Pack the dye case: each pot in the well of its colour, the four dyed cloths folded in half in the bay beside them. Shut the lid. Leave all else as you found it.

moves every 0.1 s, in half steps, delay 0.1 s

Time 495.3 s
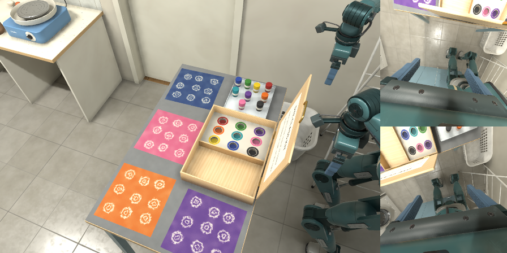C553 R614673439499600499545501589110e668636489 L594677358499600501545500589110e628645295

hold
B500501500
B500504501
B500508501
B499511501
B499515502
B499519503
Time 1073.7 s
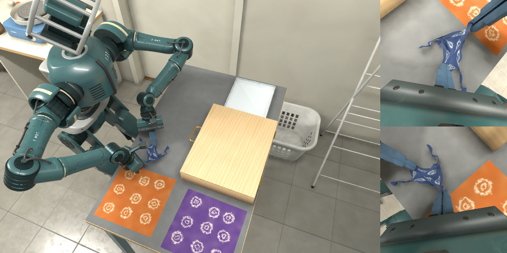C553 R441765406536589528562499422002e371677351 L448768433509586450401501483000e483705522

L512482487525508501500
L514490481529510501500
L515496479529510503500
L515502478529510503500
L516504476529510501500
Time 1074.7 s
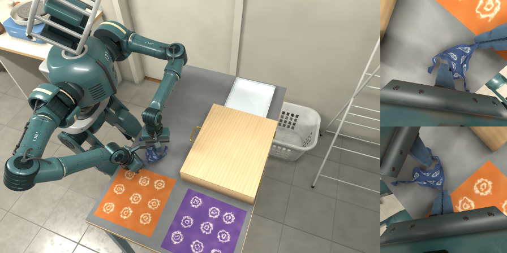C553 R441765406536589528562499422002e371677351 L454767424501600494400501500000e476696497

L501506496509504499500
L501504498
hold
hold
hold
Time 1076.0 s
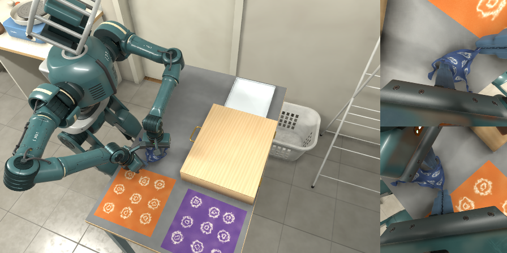C553 R441765406536589528562499422002e371677351 L454769422501600501400500508000e473697492

L501508498500506500500
L500508500498504499500
L500508500
hold
hold
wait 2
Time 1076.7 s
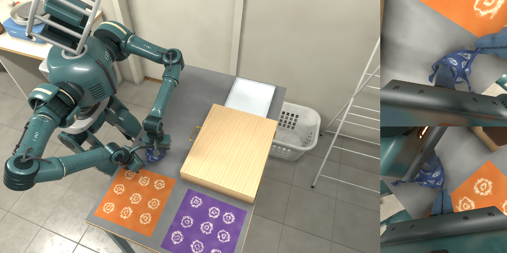C553 R441765406536589528562499422002e371677351 L454770421501600500401501513000e473698492

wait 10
R501500498499502502500e495508496
R499500496e494512498
R497498489499506504500e489508496
R497496484498510506500e490506499
R497494482496512507500e489506496
R495492482495512509500e492506500
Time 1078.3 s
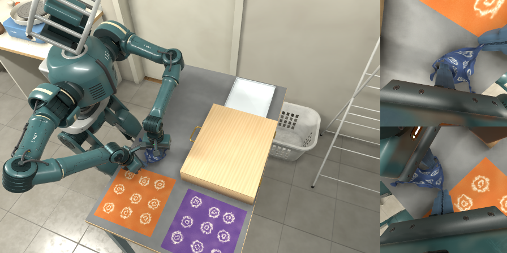C553 R441764404535590526559500419002e369679350 L454770421501600500401501513000e473698492

R496492480495512509500e494504500
R496494480495512509500e490506497
R496494480497514510500e492506498
R496494480497514510500e494504498
R496494478495514509500e496502499
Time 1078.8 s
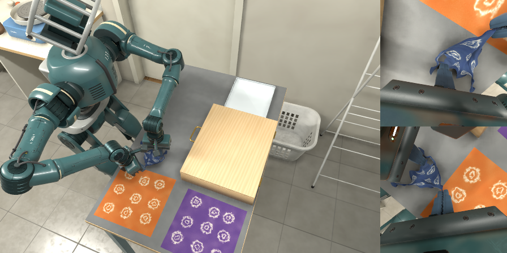C553 R439762399530594518549501413002e367681350 L454770421501600500401501513000e473698492

R496494478495512509500e496502499
R496492480495514509500e496504499
R496492480495514509500e498504499
R496494480496512507500e496504499
R495496482496510507500e498504499
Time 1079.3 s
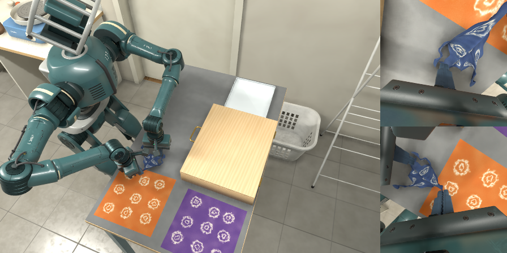C553 R438760394524596511537501407002e366682349 L454770421501600500401501513000e473698492

R496496486498510506500e498506499
R499496489498508506500e497506497
R500498492e499506497
R500500494499502502500e498506499
Re496504499
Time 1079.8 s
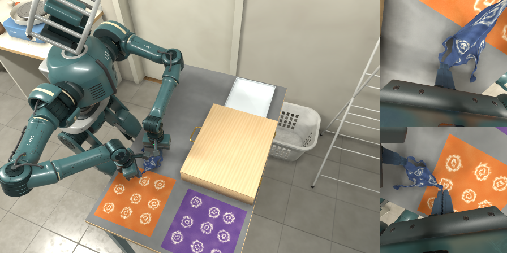C553 R437759390520598507530501405002e365684349 L454770421501600500401501513000e473698492

hold
hold
hold
hold
hold
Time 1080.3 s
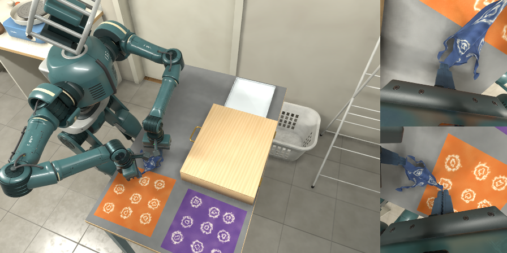C553 R437759390520598507530501405002e365684349 L454770421501600500401501513000e473698492

R501502503 L500506500
R503502505e504506499 L500502500502498501528
R504504508e510506501 L500496500
R503504509e512502502 L500492500500498500500
R503502509 L499488502500496500500
R502502507 L501486504
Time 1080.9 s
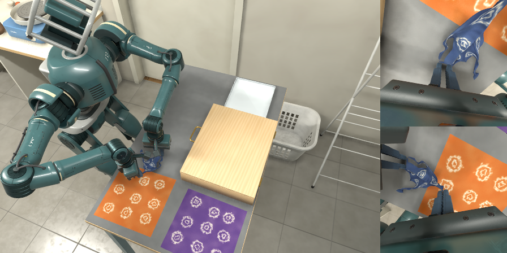C553 R438760391520598507530501404002e367685349 L454769421501600501401501512016e473698492

L503486505500496500500
L502488507
L501490509502498501500
L500492506502498501500
L501494504
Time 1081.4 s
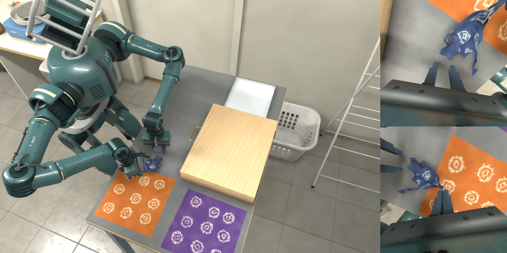C553 R438760392520598507530501405002e367685349 L454766423501600501400500509028e474696493

L501496504
hold
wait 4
L498502499
hold
hold
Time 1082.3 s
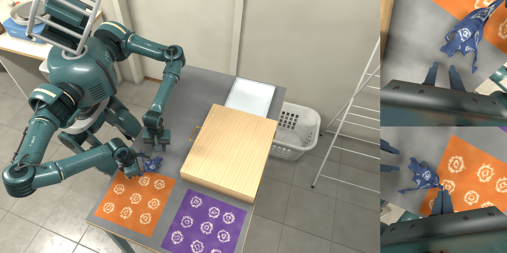C553 R438760392520598507530501405002e367685349 L454765424500600502400500508028e475695494

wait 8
L499500497501498498512
L495498494
L492498491500500500500
L486498490
L485498487
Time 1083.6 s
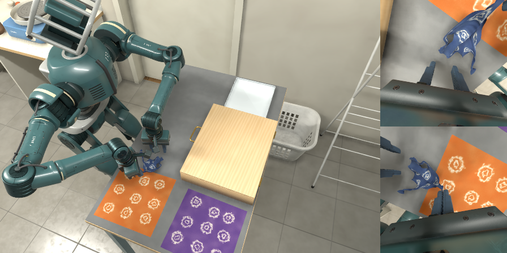C553 R438760392520598507530501405002e367685349 L453765423501600502400501508040e474695493

L483496486
L482498484
L484500485
L486504485
L488508486498500499500
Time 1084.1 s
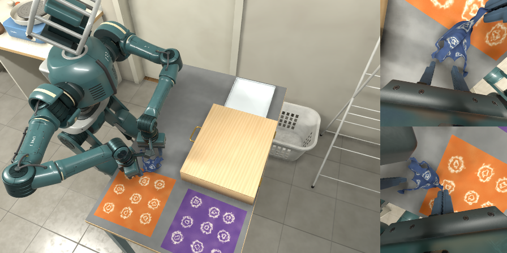C553 R438760392520598507530501405002e367685349 L449764419501600502400501508040e471695488

L494512486
L500514485
L509512490
L519506493
L525502495
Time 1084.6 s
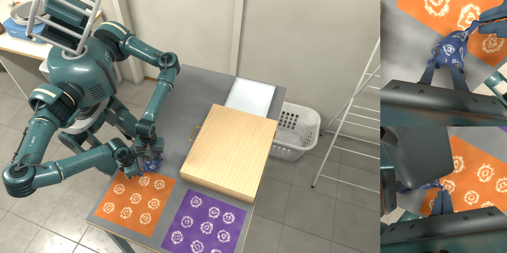C553 R438760392520598507530501405002e367685349 L448767415501600501400501508040e469697485

L524500497
L522500496
L522500496
L516502503
L510504509
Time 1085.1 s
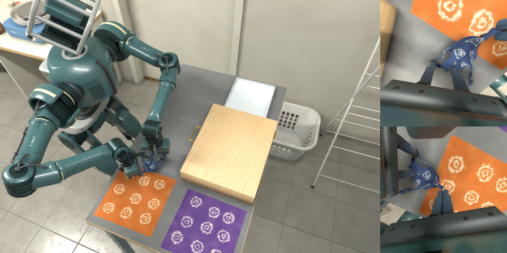C553 R438760392520598507530501405002e367685349 L454767414501600501400501508040e469698486

L503508511
L497508510
L496506505
L497504503
L497504501
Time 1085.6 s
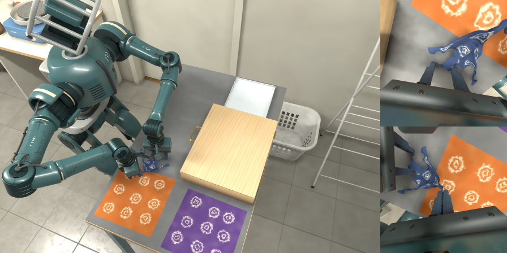C553 R438760392520598507530501405002e367685349 L455769416501600501400501508040e471698488

hold
L500500500
hold
hold
hold
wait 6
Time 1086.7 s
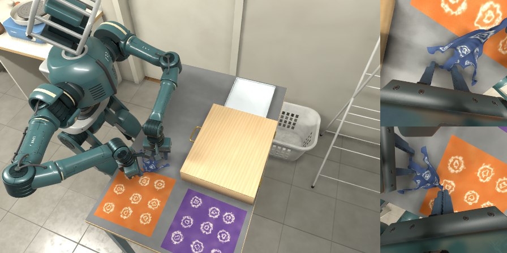C553 R438760392520598507530501405002e367685349 L455769417501600501400501508040e471699488

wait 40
L501504498
L499506496
L499508496
L499508497
L499508497
L499508497501500498493
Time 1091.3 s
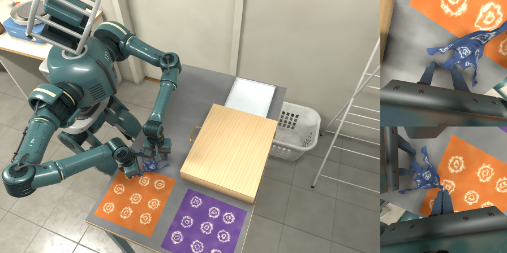C553 R438760392520598507530500405002e367685349 L455770416501600501400501508040e470699487

L499506497
L501504498
hold
L503504499498500499493
hold
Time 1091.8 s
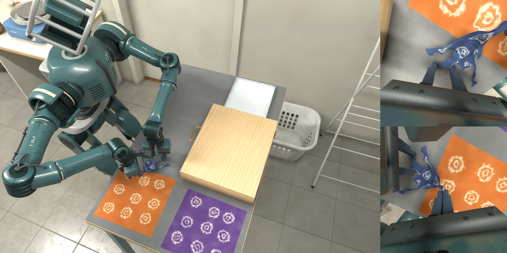C553 R438760392520598507530501405002e367685349 L455770416501600501400501508034e470699487

L502504501501498498497
hold
L503504499501500498495
hold
L504504501
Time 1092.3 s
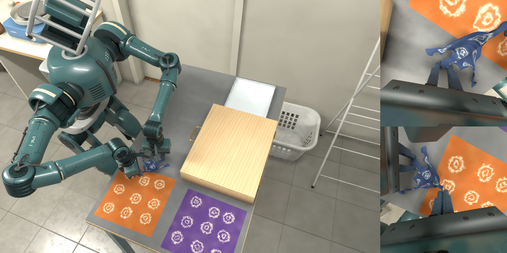C553 R438760392520598507530501405002e367685349 L454770416501600501400501508020e470699487

hold
L502504501500500500492
hold
hold
hold
L504504501501500498496
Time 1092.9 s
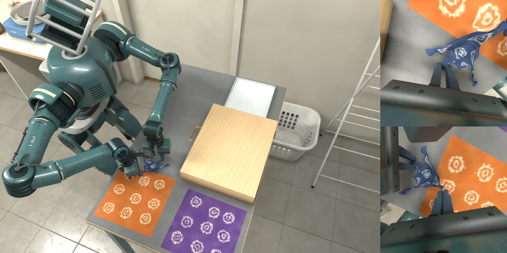C553 R438760392520598507530501405002e367685349 L454770416501600501400501508012e470699487

hold
L504504501501498498497
hold
hold
hold
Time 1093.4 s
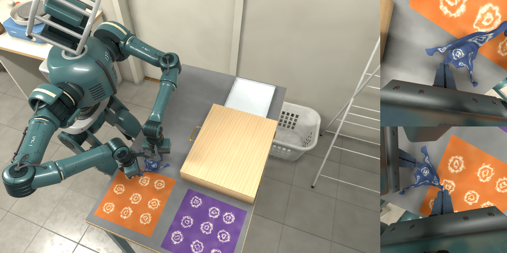C553 R438760392520598507530501405002e367685349 L454770416502600501400501507002e470699487

hold
hold
hold
hold
hold
hold
L502506501
hold
L502504501
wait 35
L502506501
hold
L502504501
hold
hold
hold
hold
hold
L503504503
R501502503 L503502505
R503502505 L506498508
R504500508499498502500 L507494513
R505500510 L505490518500498500500
R507502513499498502500 L506488523
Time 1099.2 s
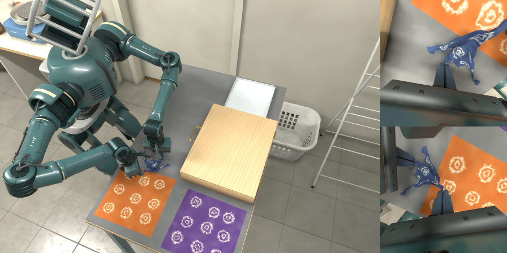C553 R439760393519598507530501405002e369684349 L455769417502600501400502507002e471699489

R506502514500496500500 L508488528497498501500
R507502517500496500500 L510492535497496501500
R509504519499496502500 L512496541498496499500
R510504522499494502500 L513500546498496499500
R509504524499494502500 L515502547497496501500
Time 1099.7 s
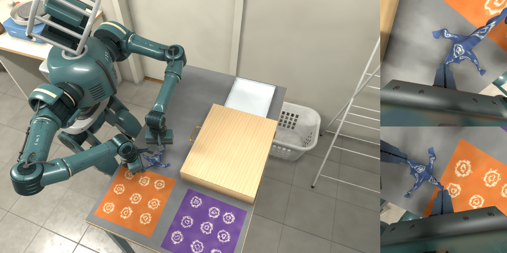C553 R441761397518598507533500406002e375683350 L458767426502600499400502504002e476696497

R509504524497494501500 L516502549499496502500
R512506523497494501500 L516500551500496500500
R512506523499494502500 L516500551498494499500
R512506523499494502500 L516502551498494499500
R512506523499494502500 L516502551498496499500
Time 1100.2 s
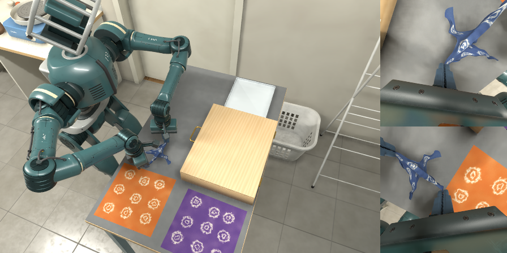C553 R443762404516599506539500408002e383682352 L462767439502600497400502500002e481695511

R510506522499496502500 L516500551497496501500
R509506524499496502500 L516500551497496501500
R511508524499494502500 L516502551500496500500
R512508523499494502500 L514502550500496500500
R512508521499494502500 L516502551498494499500
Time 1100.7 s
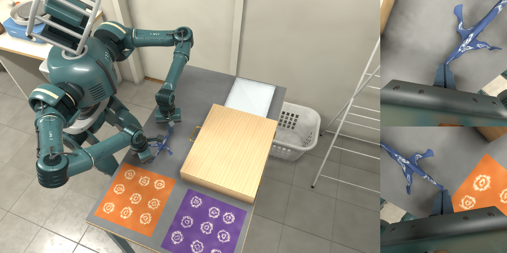C553 R446764410513599506543500410002e392682355 L466767453502600495400502496002e484694526

R510508522499494502500e533494516 L516500551e500490554
R510508522499494502500e534494519 L516500549497496501500
R511508520499494502500e529500515 L515500547497496501500
R511508518499494502500 L514502544500496500500
R510506516497496501500 L512500537500496500500
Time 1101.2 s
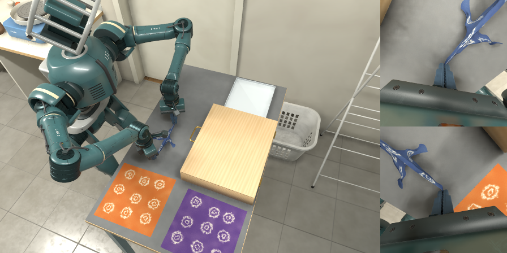C553 R449766416511599506548500413002e400682359 L470768466502600492400501492002e483693542

R507506513499496502500 L511502533500496500500
R505506510 L508502528
R503504509500498500500 L506500523500498500500
R504502508 L505500518
R503502505499498502500 L504500514
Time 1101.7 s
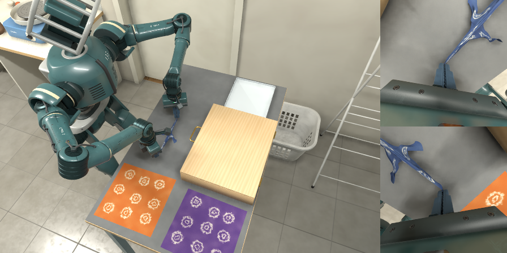C553 R451768420510599506551501414002e405683362 L472768474502600492401501489002e482693551

L504500508
R500500500
R500500500
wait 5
R500500500
R501500503 L499500497498498499500
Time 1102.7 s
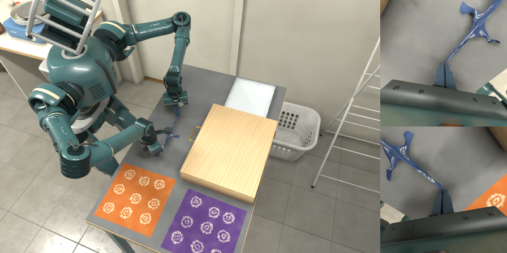C553 R452768421509599506552501415002e406683362 L473768476502600492401501489002e481693553

R503500505 L497500495
R503500505 L495500494
R505500506 L495500494
R504500508 L498500493
L497500495
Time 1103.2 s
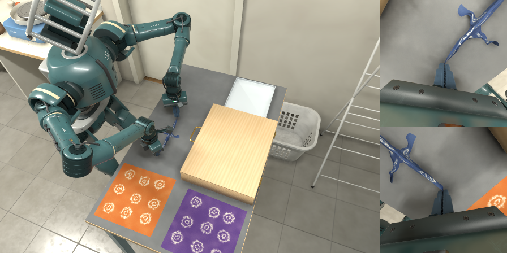C553 R452768422509599506552501415002e407683363 L472768475502600491401501488002e481693552

R501502503 L499500497
hold
L501500498
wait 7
R499500502
hold
hold
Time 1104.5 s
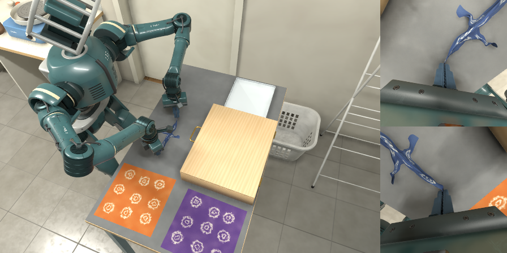C553 R453768423509599506552501414002e408683364 L472768474502600491401501488002e482693551

hold
R498500499
R496500499 L496500501
R492502498 L492502500
R488502498 L488504498
R482504497 L484504499
R478506495 L479504500
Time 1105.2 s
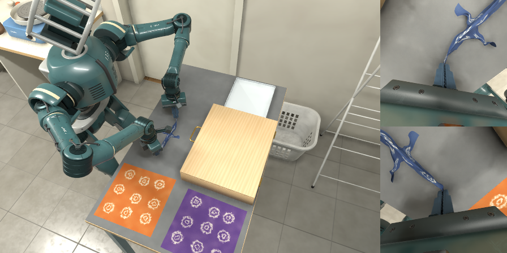C553 R451769423509599506552501414002e407683363 L470768474502600491401501488002e482693551

R478506495 L480506498
R480506498 L482506498
R484504497 L484504499
R488502498 L487502500
R492502498498500499512 L492502500500500500512
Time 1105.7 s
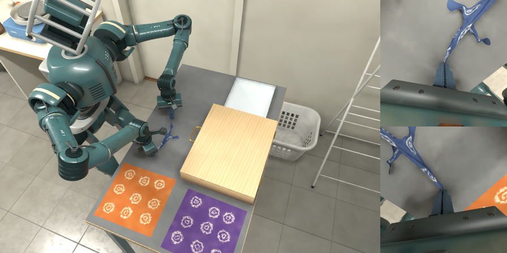C553 R446770422509599506552501415002e404684361 L465770474502600491401501488002e482694549

hold
hold
hold
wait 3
R500498500
R500496500 L500498500
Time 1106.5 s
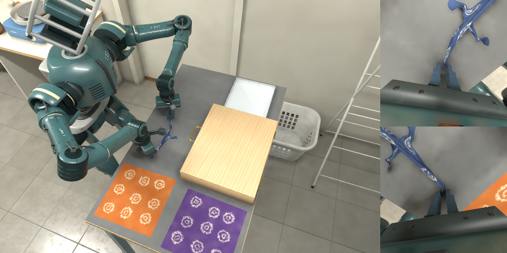C553 R445770421509599505552500414014e404684361 L464770474502600491401501488014e482694549

R500492500 L500496500
R498490499502502501500 L500494500
R499488497501510503500 L500490500
R501486498502520507540 L502488501
R501486498501526509540 L501488503
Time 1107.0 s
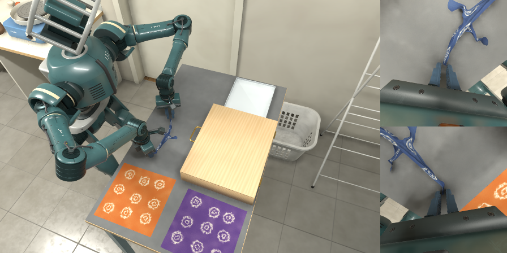C553 R444768421508599506549501413014e403683360 L464768474502600491401501488014e482694549

R499486497501528511540 L501486503500498500540
R501486498501526511540 L500484500500494500540
R500488500501526509540e505488506 L500486500500490500540
R500488500501528509540 L498486499500488500540
R502486501501528509540 L497486501500486500540
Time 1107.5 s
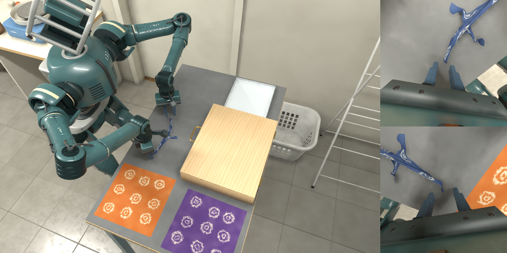C553 R444764421501600506526506404050e403681361 L464765474503600491401501484033e482692550

R504486499501526509540 L494486498500486500540
R504488501501526511536 L493486496500486500540e500484492
R508490502501526509500 L491490495500484500540e501488490
R510492503501526509500 L489492495500484500536
R511494505503526509500 L487494494500486500500
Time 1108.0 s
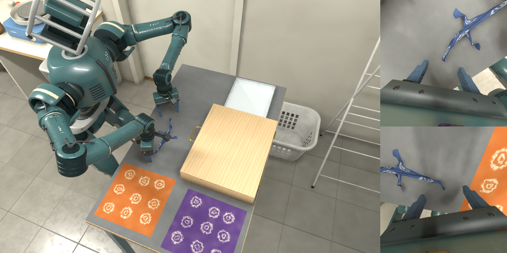C553 R445761421494599508500508400095e404680362 L463761474504600491404501470078e482689549

R510496507503528509500 L487496494500486500500
R511498505501528509500 L486500491500486500500
R513500506501526511500 L486500491500484500500
R513500506501526511500 L487500494500484500500
R512502508501526509500e512498508 L487502494500486500500
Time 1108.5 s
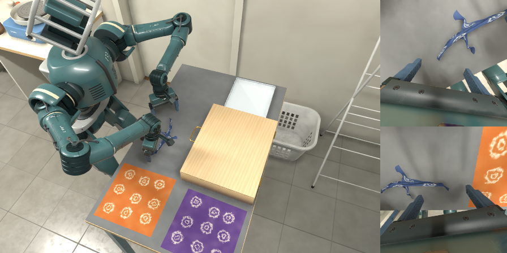C553 R449760423487598512474509404104e407681364 L459760472506599492410501457105e483689545

R512502508501526509500e512498508 L488502492500486500500
R511502505501526509500e510502507 L488502492500486500500
R511502505501526509500e507506504 L487502494500486500500
R513502506501526509500e507504504 L487500494500486500500
R513502506501528509500 L489500495500488500500
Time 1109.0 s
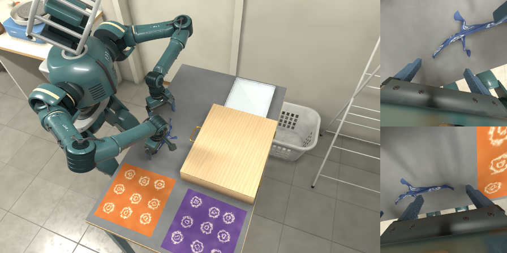C553 R452760424482597517450507413104e410681366 L456761470507599492416502445105e483690541

R513502506501528509500 L489502495500490500500
R512502508501526509500 L491502495500492500500
R510502507501524509500 L493500496500492500500
R509502505502520507500 L495500496500494500500
R507502504501518504500 L496500499500496500500
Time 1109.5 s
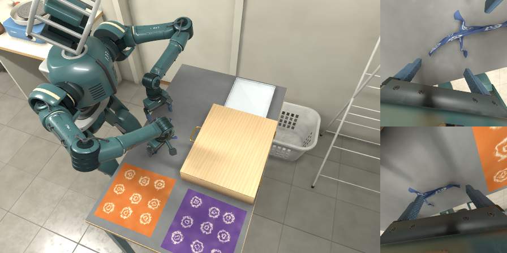C553 R455761426479595524430502428104e413683368 L453761468508599493422502437105e484690537

R506502502501512503500 L498500499500496500500
R504500501501506503500 L498500499
hold
hold
hold
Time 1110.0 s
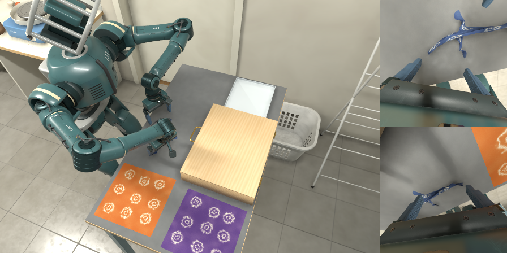C553 R456761427479594527423501436104e413684368 L453761468508599493424502435105e484690536

R501502503500500500506 L503502497500498500479
R502502507 L504502493499496497500
R504504514503500503500 L507504490497494497500
R506506521505498504500 L511508485495490496500
R507510525505498504500 L515510479495488494500
R509510526505498504500 L515510479495488494500
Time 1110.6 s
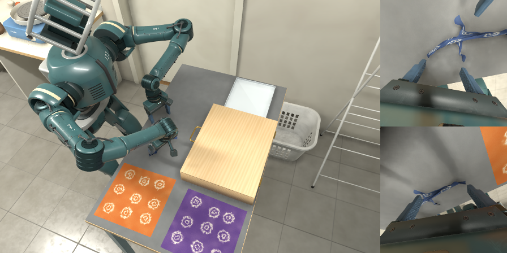C553 R457762430477593528424501435110e415685370 L454762466510599491427501431084e484691535

R509510526505498504500 L515510479494488494500
R508512521505498504500 L512512483494488494500
R503514516503498503500 L507514490495490494500
R501514509503498503500e510508509 L504514493497492497500
R501510503e506504506 L503510497497494497500
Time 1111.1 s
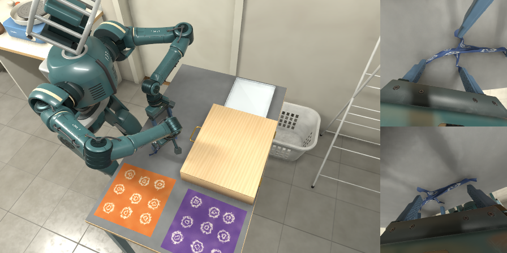C553 R459765436473591532425501434110e420689373 L458765461517598488435502424084e484693531

R502506501e503502503 L500508500
R500504500
hold
hold
hold
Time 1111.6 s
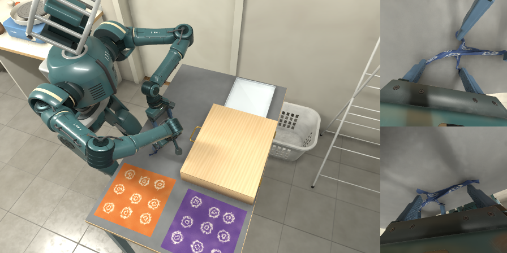C553 R459767436472590532425501433110e420690374 L458767461518597487437502422084e484695531

R501504498 L500504500
R501514498 L500514500
R499522497 L500522500
R498526499 L500524500
R498524499 L500524500
R498526499 L501526503
